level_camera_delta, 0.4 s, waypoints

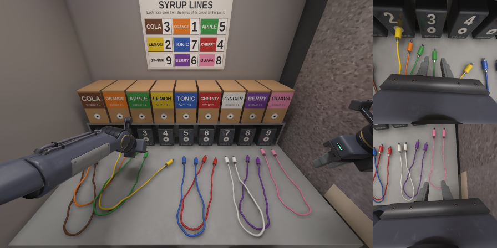R 386 296 279, 0 91 42, 100 0 0, 30. L -209 427 489, 5 76 65, 100 0 -8, 30. Base. Head 0 31. Camera 514, 0 52 86, 100 0 0

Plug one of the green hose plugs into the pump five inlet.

R500500500 L504569535498498499500 E500501
